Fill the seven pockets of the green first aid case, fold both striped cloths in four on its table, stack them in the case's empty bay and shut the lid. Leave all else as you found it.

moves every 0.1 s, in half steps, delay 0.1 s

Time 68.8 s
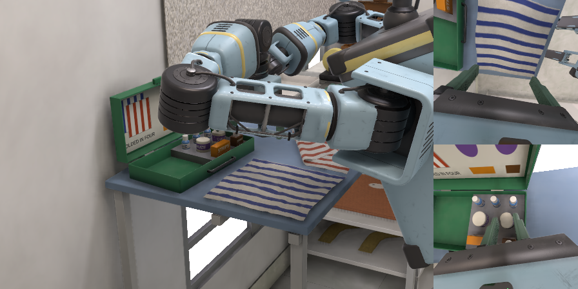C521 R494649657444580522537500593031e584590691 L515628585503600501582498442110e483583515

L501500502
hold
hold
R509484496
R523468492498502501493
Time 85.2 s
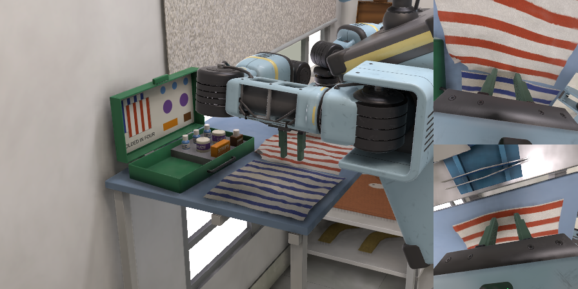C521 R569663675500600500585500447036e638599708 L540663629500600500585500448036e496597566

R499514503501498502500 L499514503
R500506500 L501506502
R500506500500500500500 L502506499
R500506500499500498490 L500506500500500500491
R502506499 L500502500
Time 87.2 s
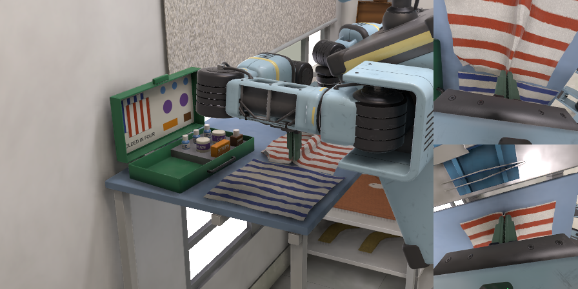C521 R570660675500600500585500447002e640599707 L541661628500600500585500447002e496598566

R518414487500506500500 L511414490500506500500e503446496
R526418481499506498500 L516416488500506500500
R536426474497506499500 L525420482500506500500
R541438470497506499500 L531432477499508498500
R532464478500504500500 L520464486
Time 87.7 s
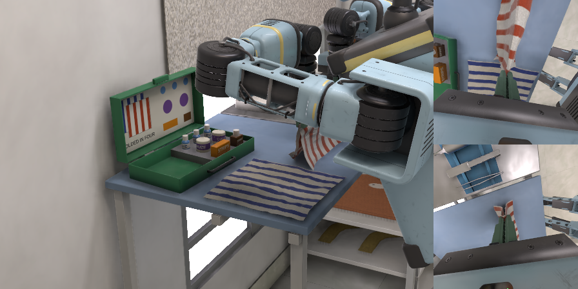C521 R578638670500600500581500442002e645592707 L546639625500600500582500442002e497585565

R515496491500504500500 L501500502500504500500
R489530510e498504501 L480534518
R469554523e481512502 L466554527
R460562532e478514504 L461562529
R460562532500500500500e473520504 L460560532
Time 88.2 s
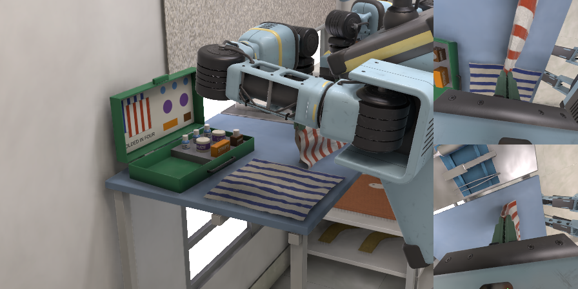C521 R576643671500600499580499440002e645592707 L543644628501600500580499440002e497587565

R460558532e473518504 L460558532
R460556532 L459554530
R460548532 L460546532
R459542530 L460542532
R461534529 L461532529
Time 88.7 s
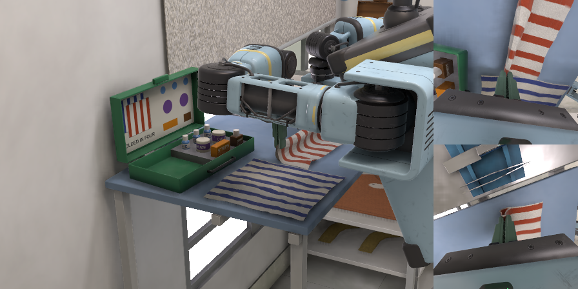C521 R565658680500600499580499440002e638597708 L532659636501600500580499440002e497596567

R464528528 L464526526
R469520523 L469520523
R476514520 L476514520
R485506511 L487506510
hold
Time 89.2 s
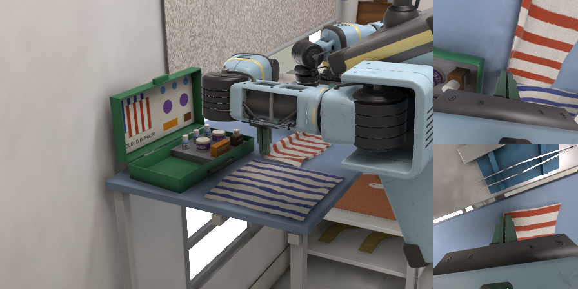C521 R556664686500600499580499440002e630600708 L523664643501600500580499440002e499601569

R500500500
L500500500
hold
R500500500500500500528 L500500500500500500528
hold
L500500500
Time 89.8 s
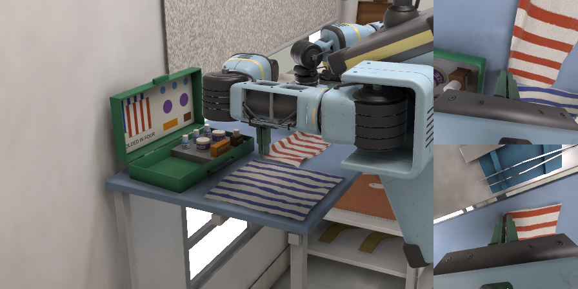C521 R556664686500600499580500440012e630600708 L523664643501600500580500440003e499601569

hold
hold
hold
R500490500 L500490500
R500472500 L500472500e499478503
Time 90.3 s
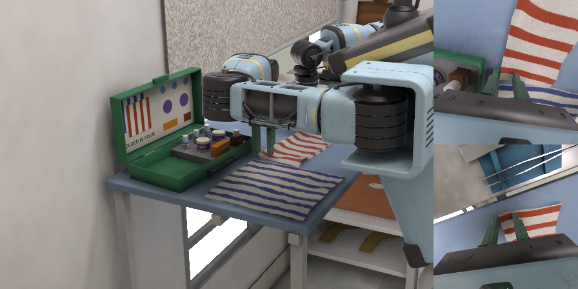C521 R556664686500600499580500440030e630600708 L523664643501600500580500440030e499601569

R498450492e499476503 L498448492e495464494
R495428480 L497424479e487456482
R487432453502498499500 L492430451e472462458
R479466417502496499500 L486466414500496500500e455478428
R473490396500494500506 L481492389498494501506e449492409
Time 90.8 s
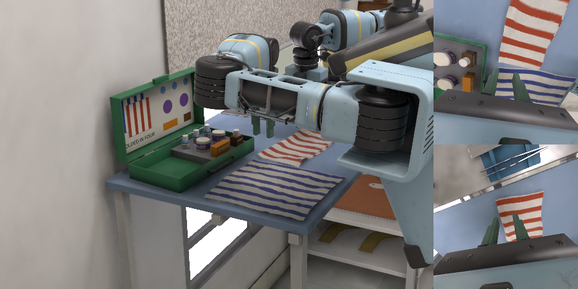C521 R554650679500600500581500441030e627594707 L522649635500600500580500440030e495592564

R472500389500494500500 L482500385498494501500e453492400
R474506388500496500500 L483506384499496498500e461496397
R472504389500496500500 L482502385500496500500e467498392
R472506389500494500500 L481506383497494499500e474504388
R472504389498494501500 L481506383497494499500
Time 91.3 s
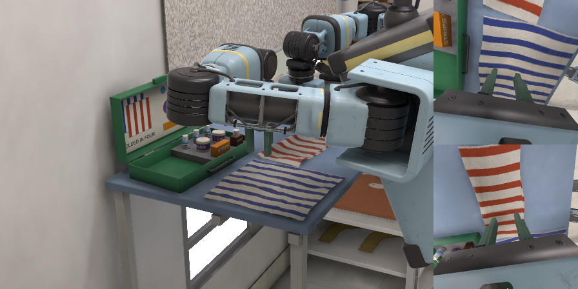C521 R547650648501600501583500445036e605593703 L517649603500600501583501445036e484590536

R474506393498496501500 L484508386498494501500
R477512398500494500500 L484510390498494501500
R480522414 L486520409
R485542439 L489544434
R491552467 L493552461
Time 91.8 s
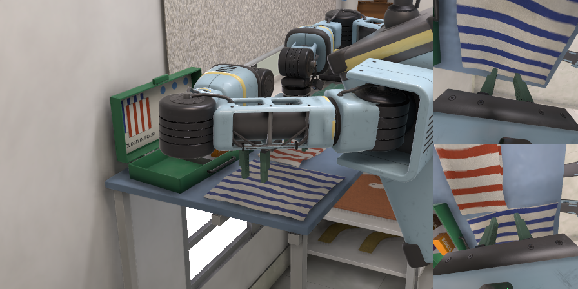C521 R541654621500600501586500449036e581594689 L513653575500600500586500448036e482593506

R499546487 L497546484e501518484
R501530497e497512499 L501530497
L501512502
R498500501
hold
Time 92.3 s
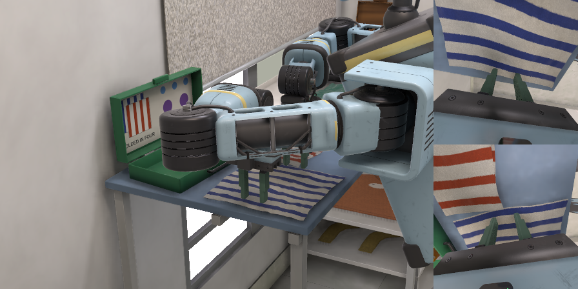C521 R541662618500600501586500449036e576599686 L513662571500600500586500448036e483597501

hold
hold
R500500500 L500502500
R502508499 L499512498
R502518499498502501500 L497520499
R502516499 L498518501
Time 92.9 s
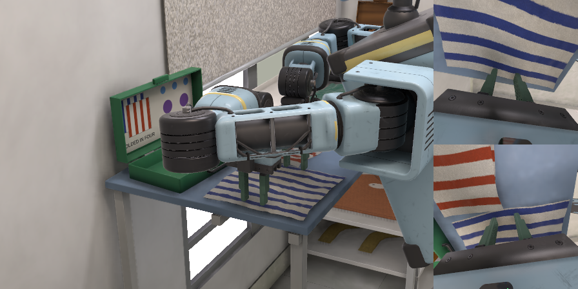C521 R541664618500600500586500448036e577600686 L513664571500600500586500448036e483598501

R500508500 L500510500
R500506500 L500506500
R500506500500500500490 L500504500500500500491
R502506499
R502506499500500500490 L499502498500500500490
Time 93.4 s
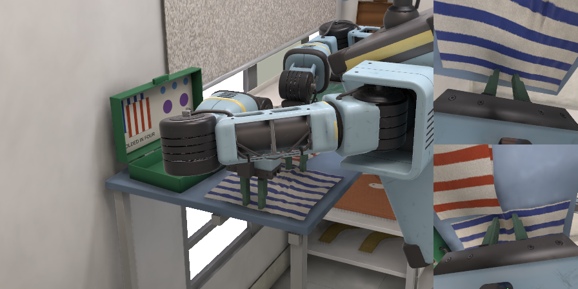C521 R541666618500600500585500448026e577601686 L513666571500600500586500448027e483600501

R502506499 L501502497
R502506499500500500491 L504500498500500500492
R503506496 L504500498
R504504498500500500495 L502504499500500500495
R504504498 L501506497500500500495
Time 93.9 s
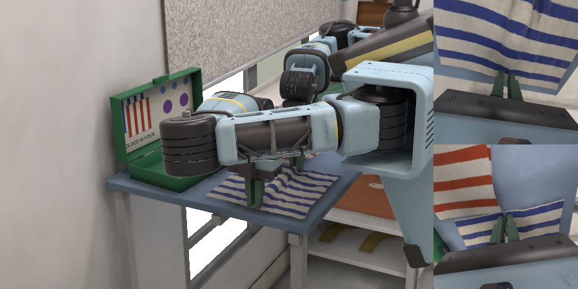C521 R542666617500600500585500448002e577601686 L513666571500600500586500448003e483600500

R502506499 L501506497
hold
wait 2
L500498500499500498540
L498488501499500498540
L495482503500502500535
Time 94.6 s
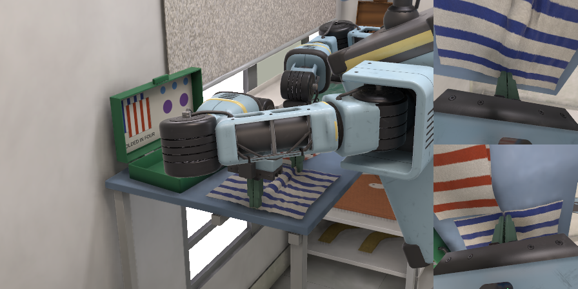C521 R542666617500600500585500448002e577601686 L513666570500600500586500448007e483600500

L495482503
L497488504
hold
L500500500
hold
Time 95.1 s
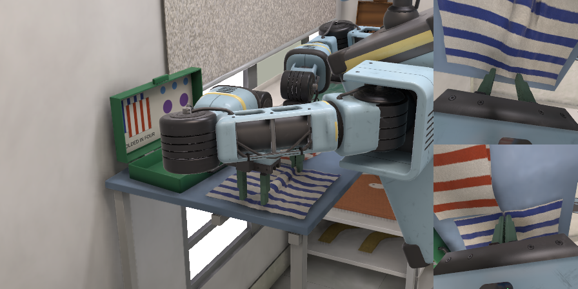C521 R542666617500600500585500448002e577601686 L513663571500600500585500447042e483598500

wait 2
L500506500
L501516502
L499518503502498499500
L498512501
L500508500
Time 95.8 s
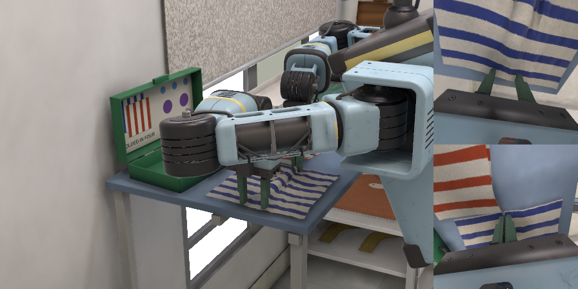C521 R542666617500600500585500448002e577601686 L513666571501600500586500448042e483600500

L500508500
L500506500500500500489
hold
L502506499500500500490
R502506499 L501506497500500500490
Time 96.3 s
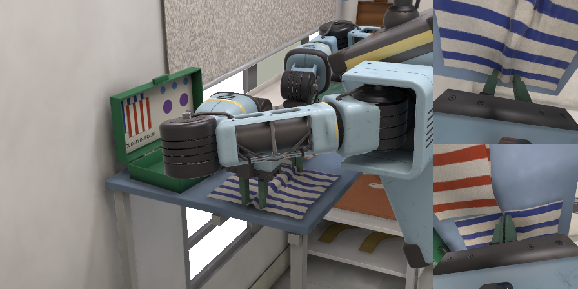C521 R542666617500600500585500448002e577601686 L513666571501600501586500448030e483600500

L503506496500500500490
L503508496500500500490
L503508496500502500490
L501506497500502500494
L501506497500500500495
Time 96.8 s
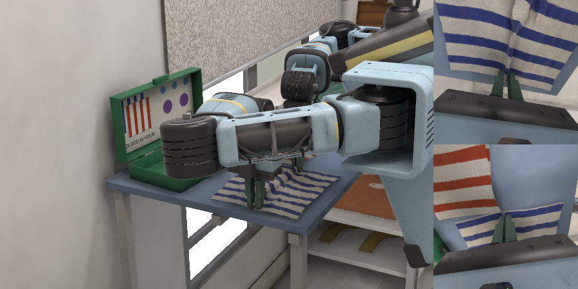C521 R542666617500600500585500448002e577601686 L513666571500600501585500448004e483600500

hold
hold
hold
R501488497 L501490497
R501468497500502500500 L501468497497502499500
R500440496500504500500 L499440498500504500500
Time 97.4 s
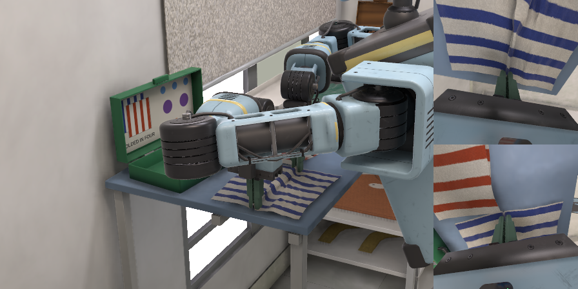C521 R542665617500600500585500448002e577601686 L513666570500600501585500448002e483600499

R503424496500504500500 L499424498500506500500
R501416493500504500500 L496416497498506501500
R502416490500506500500 L494416496497506499500
R504418485499508498500 L490416493499506498500e507456488
R502426481499508498500 L488424493500508500500e508462489
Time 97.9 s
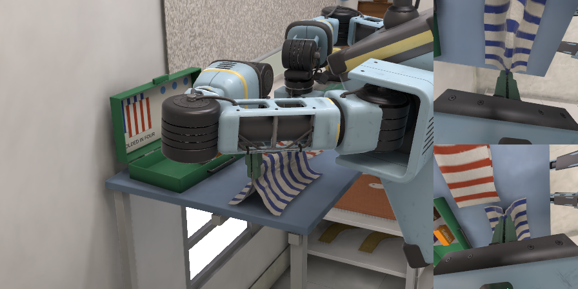C521 R543644615499600500583500444002e577590685 L513645570500600500583500444002e484590498

R490468493502506499500 L479466503e504482498
R475516512 L468512517500504500500
R464546523e501522506 L461542525
R461556529 L459556530
R463560530 L461562529
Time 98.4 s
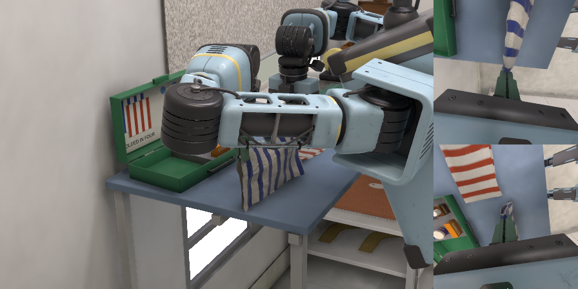C521 R538640616500600500580500441002e575587683 L506640572501600500580499440002e485588498

R463560530 L463560529
R462556531 L461554529
R462550531 L461552529500500500500
R462544531 L462546531
R461540529 L460538532
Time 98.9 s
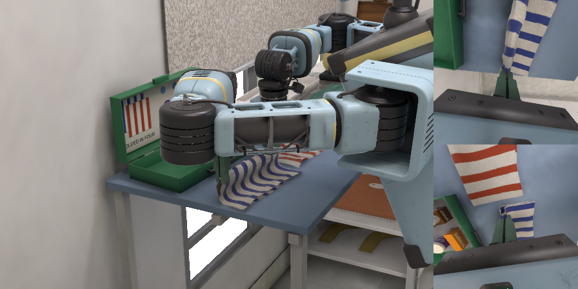C521 R527655624500600500580500441002e575596684 L495656580501600499580499440002e483596504

R463532529 L463532529e497508526
R466524527 L465526525
R471516522 L471516522
R477512517 L477512517
R487508510 L485508511
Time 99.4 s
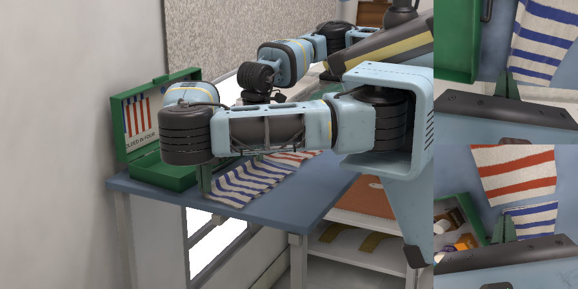C521 R517663631500600500580500441002e574601683 L485664588501600499580499440002e482599511

hold
R500500500
hold
R500500500500500500528 L500500500500500500528
hold
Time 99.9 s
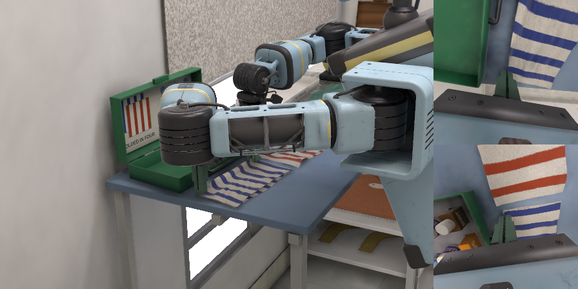C521 R516664633500600500580500441002e574602683 L483665589501600500580499440002e481600513

hold
hold
R500498500 L500496500
R500482500 L500482500
R503462501 L502462499
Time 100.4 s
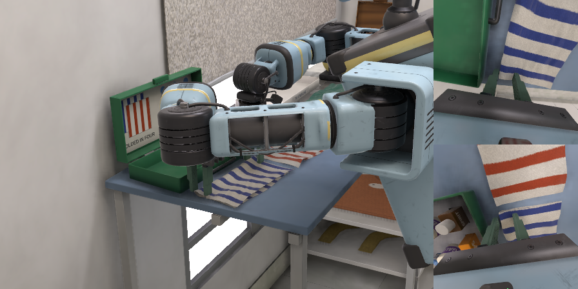C521 R516664633500600500580500441030e574601683 L483665589501600499580499440030e481600513

R509438505 L511438504
R517426512500496500500 L517426508500494500500
R526446517500474500500 L522444510500472500500e501466513
R531476519499448498520 L526476512500448500520
R537494522499436498500 L528494513499438498500
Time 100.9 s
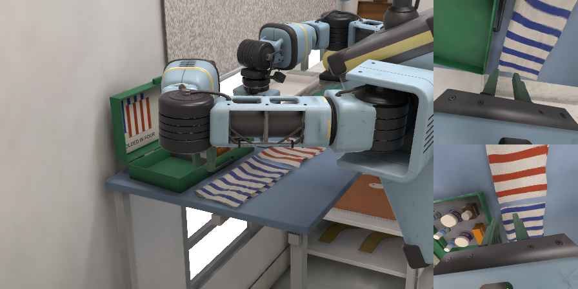C521 R519650635500600500585501448030e577594686 L486650590500600500585500448030e482593513

R542500529499436498500e541496531 L531498514499436498500
R548502533500436500500 L534502517500434500500
R550504532500436500500 L538504520500434500500
R550506532499436498500 L539504517499434498500
R548504533499434498500 L537502518500436500500e501492526
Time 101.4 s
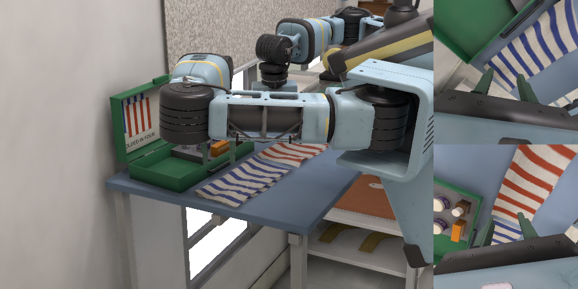C521 R531649643500600500600500506050e589594695 L495649595500600500600500507050e482592519

R548504531499434498500 L534504517500436500500e502492528
R547504529499436498500 L534506515500434500500e502494523
R540504525500436500500 L528506513500434500500
R532510521500440500500 L523508511499440498500
R531524519499456498500 L525524510499456498500
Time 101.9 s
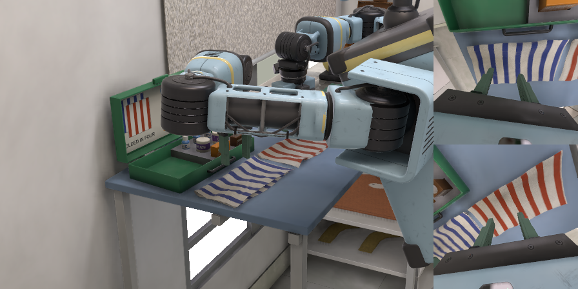C521 R544650651499600500577500564050e603595702 L504650599499600500577501564050e482590526

R529534520499474498500 L526534512500472500500
R519538513500488500500 L520536510500486500500
R509534505 L509532505
R503518501 L500520500
R500506500
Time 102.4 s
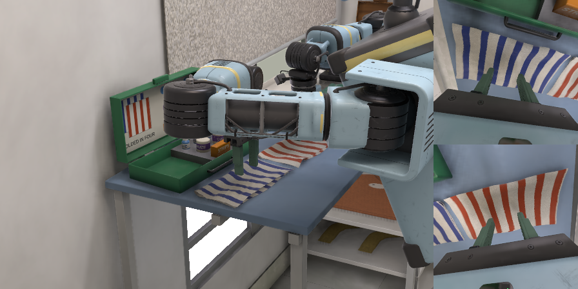C521 R550659655500600500560500580050e610600704 L510658602500600499559501580050e482595530

hold
hold
hold
hold
R498506501500502500500 L499508503
R495520504502504499500 L500522509
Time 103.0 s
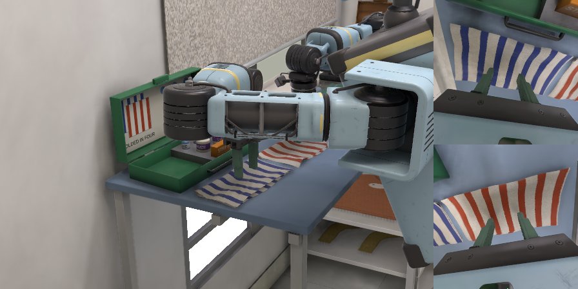C521 R550660655500600500560500580050e610600704 L510659602500600500560500580050e482595530

R496530506502504499500 L499532512502500499500
R497532504 L498532505
R500526500 L500526500
R500516500 L500516500
R503514501 L500512500
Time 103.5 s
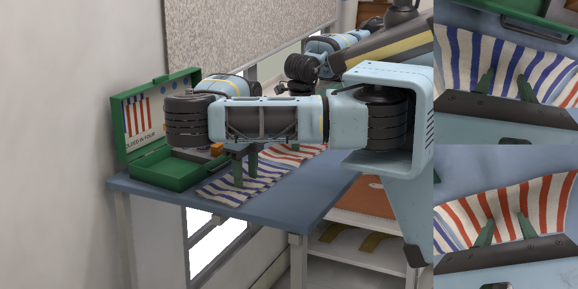C521 R549665656500600500562500578050e609603704 L509666603500600500560500580050e482599532

R503512501 L500512500500500500500
R503510501501500497490 L500510500500500500490
R503510501501500497490 L501510502499500498490
R504508503501500497490 L502508504501500497490
R504508505501500497490 L504508503502500499490
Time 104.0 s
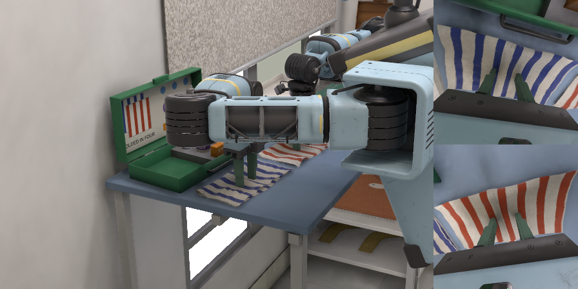C521 R549665656499600500562501578033e610604704 L509666604499600500560501580041e483599532

R504508505501500497490 L504508503502500499490
R504508505502500499490 L502508504500500500490
R504508505502500499490 L502508504499500498490
R504508505499500498490 L501506502501500497490
R502508504499500498494 L501508502502500499491
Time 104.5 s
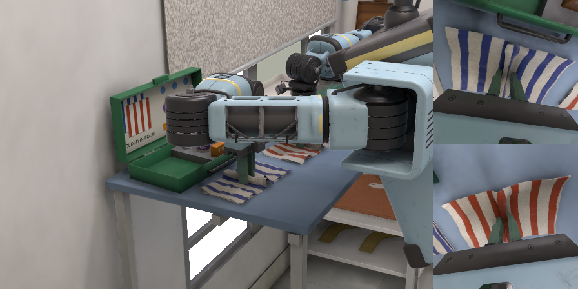C521 R550665657499600500562500578011e610604704 L510666604500600500560500580013e483600533

R502508504501500497494 L501508502500500500494
L501508502500500500494
L500508500
hold
hold
R504490505 L502490504
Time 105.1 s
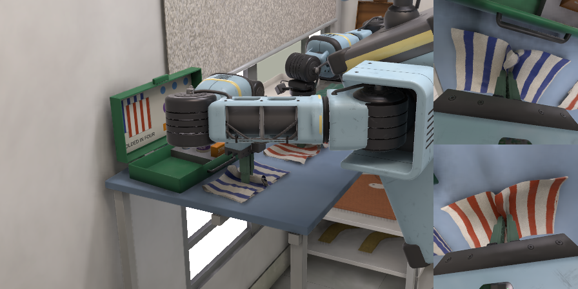C521 R550665657500600500562500578007e611603704 L510666604499600501560500580003e483600533

R508470507 L505468506
R508444512 L508440512
R511424515500498500500 L511422515
R516418521 L516416521
R522422529 L522420527499500498500e512456534
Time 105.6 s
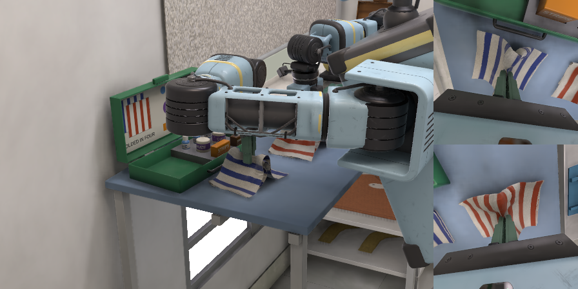C521 R552652660500600500561500579003e614598705 L512652607500600501560500580003e483594535

R530432541500498500500 L529430539e517456545
R539442550 L536440549
R543448555499498498500 L543446555
R539458550e558482502 L539458550
R510486513 L511484515
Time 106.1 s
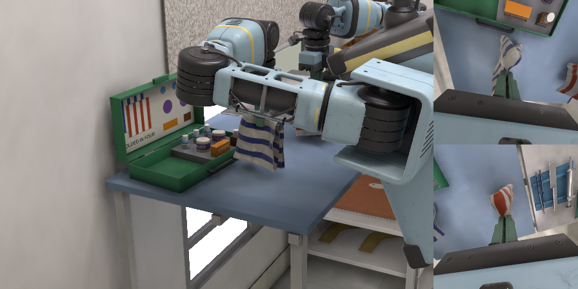C521 R562635673500600500560500580003e628592707 L522635620500600500560500580003e488584548

R475514470500500500500 L479510474
R457530445 L458530449
R453530442 L454532444
R456534443 L458534443
R459536444 L460534443
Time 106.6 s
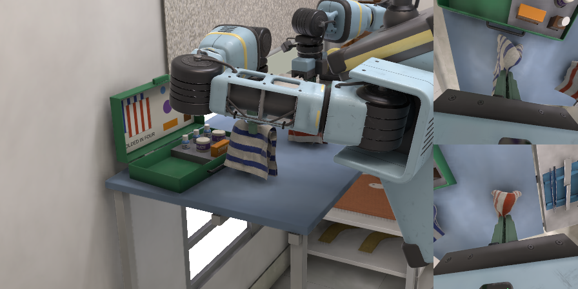C521 R554639663501600500560500580003e620592706 L515639611500600500560499580003e485585541

R459538446e436508486 L459538444
R460544448 L460544448498500501500e488518442
R463548453 L465548453
R467548458 L467548458
R471550463 L471552461
